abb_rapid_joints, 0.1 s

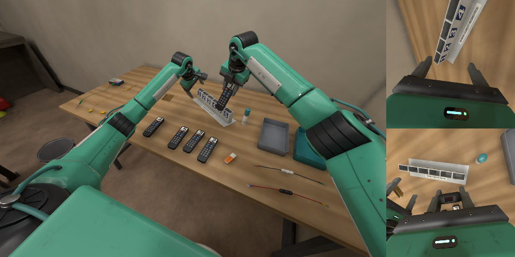R joints 88 -7 -65 50 -117 93 -109, 748 123 199, 26 12 -96, -28 -94 -20, 41. L joints 62 32 -37 75 -131 84 -88, 813 310 129, 51 -12 -85, -79 31 -53, 87. Torso joints 544. Camera 132 34 539, 66 29 -70, 40 -92 0
T_ROB_R: MoveAbsJ [87.6,-7.5,-64.7,50.1,-117.3,92.6,-109.4], vmax, fine, tool0;
T_ROB_R: g_MoveTo 41.4;
T_ROB_L: MoveAbsJ [62.3,31.8,-36.5,74.8,-131.4,84.4,-88.0], vmax, fine, tool0;
T_ROB_L: g_MoveTo 87.3;
Set_torso [544.4];

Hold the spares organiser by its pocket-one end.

T_ROB_R: MoveAbsJ [90.0,-9.3,-68.8,47.4,-121.2,91.6,-111.3], vmax, fine, tool0;
T_ROB_R: g_MoveTo 31.5;
T_ROB_L: MoveAbsJ [69.2,27.8,-42.5,62.8,-134.9,83.8,-96.6], vmax, fine, tool0;
